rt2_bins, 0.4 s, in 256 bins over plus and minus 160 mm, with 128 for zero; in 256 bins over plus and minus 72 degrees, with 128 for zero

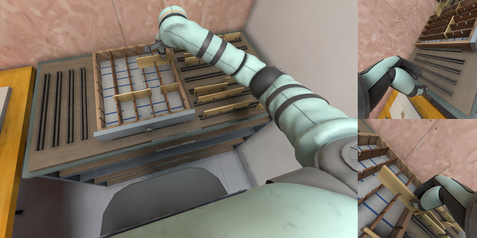R 599 -103 162, 3 1 -100, 100 3 3, 1, tips 13 32 104, 18 45 105, 3 45 105. L 403 390 227, 0 0 -100, -90 43 0, 25, tips 13 -20 104, 18 -58 105, 3 -58 105. Base. Camera 123 -18 588, 42 -15 -89, -27 -96 4

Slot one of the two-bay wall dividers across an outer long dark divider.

0 133 210 125 128 127 128 255 128 128 128 128 128 128 128 128 128 128 128 128 128 128 128 174 128 128 128 128 128 128 128 128 128 128 128 128
